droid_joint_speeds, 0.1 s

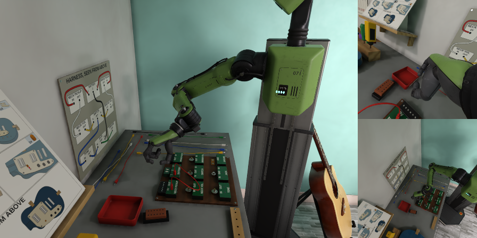R joints -22 62 132 -72 98, 435 -386 941, 42 -1 -91, 63 -72 29, 10, tips 17 29 107, 18 65 108, 6 44 74, -10 40 66. Torso joints 713. Base. Camera 1025 8 1412, -82 -42 -38, -45 90 -2

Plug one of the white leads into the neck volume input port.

[0.10, -0.04, -0.29, -0.44, -0.43, 0.89, 0.000, 0.000, 0.000, 0.000, 0.000, 0.000, 0.000, 0.000, 0.000, 0.000, 0.000, 0.000, -0.001, 0.000, 0.000, 0.00]
